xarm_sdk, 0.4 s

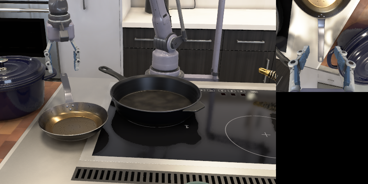R 363 -326 134, -7 -3 -100, 38 -93 1, 68. Camera 1307 -17 479, -91 -7 -41, -8 100 0
arm.set_servo_cartesian([363.0, -326.2, 134.1, 179.7, 4.3, 22.2])
arm.set_gripper_position(542)

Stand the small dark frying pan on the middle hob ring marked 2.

arm.set_servo_cartesian([367.9, -321.2, 82.2, 179.7, 4.3, 21.8])
arm.set_gripper_position(286)
